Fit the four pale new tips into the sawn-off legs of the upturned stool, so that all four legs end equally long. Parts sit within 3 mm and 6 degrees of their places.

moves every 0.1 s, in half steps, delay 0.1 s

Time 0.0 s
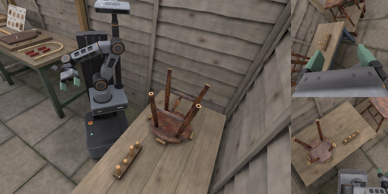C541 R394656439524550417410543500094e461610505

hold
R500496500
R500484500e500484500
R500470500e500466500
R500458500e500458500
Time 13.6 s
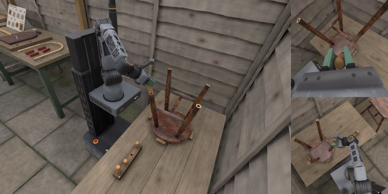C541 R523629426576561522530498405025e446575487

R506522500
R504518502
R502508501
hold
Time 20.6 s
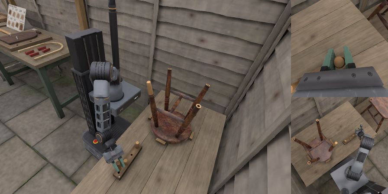C541 R485707341550563440423500436025e459599410

R551412534500490500500
R561420542501486503500
R565426546501482503500
R568432549501478503500
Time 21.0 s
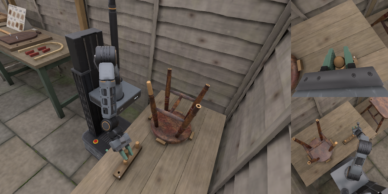C541 R496691348553564444428499430025e462589422

R573436554501474503500
R575440554500472504500
R574442556500470504500
R575444559501470503500
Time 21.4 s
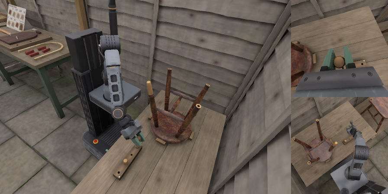C541 R514675362562566458446497416025e466579439

R575448559501472503500
R577448560502474505500
R577450561502474505500
R577452561500474504500
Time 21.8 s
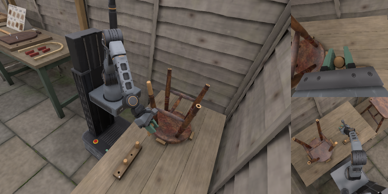C541 R529665373566568470461496408025e466577446

R577454561501476503500
R576452563501478503500
R575454565500478504500
R577456566500480504500
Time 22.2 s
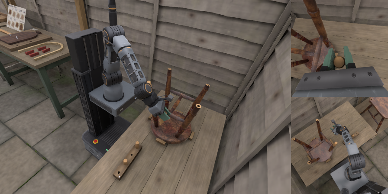C541 R548653389568571483481495402025e468574455

R575458565501482503500
R575458565501482503500
R576460568501482503500
R576460568502484505500
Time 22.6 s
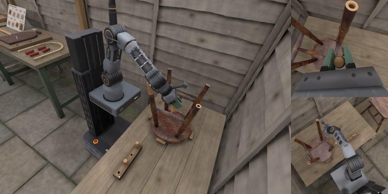C541 R562645401568573491493495400025e469574457

R574460567502484505500
R574462567501486503500
R574464567501486503500
R574462569501486503500
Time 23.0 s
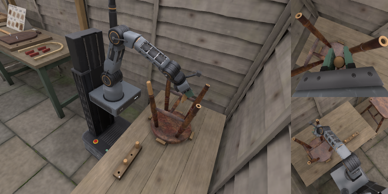C541 R581636418565576500506496400025e476576458

R574464569501488503500
R574462569501490503500
R574464569501492503500
R574464567501494503500
